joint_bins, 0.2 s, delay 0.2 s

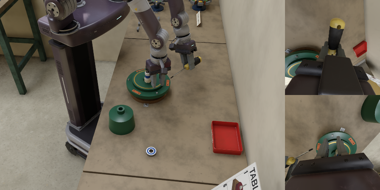R joints -12 40 30 77 1 34 -137, 493 -95 126, -1 0 -100, -53 -85 0, 28. L joints -11 49 10 98 8 2 79, 544 95 125, 35 -7 -93, 91 -23 36, 29. Torso joints 789. Base. Camera 1015 -925 944, -44 60 -67, 81 58 -1

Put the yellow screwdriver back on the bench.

128 131 129 127 128 125 128 76 127 144 124 110 133 155 160 1 128 128 128 128
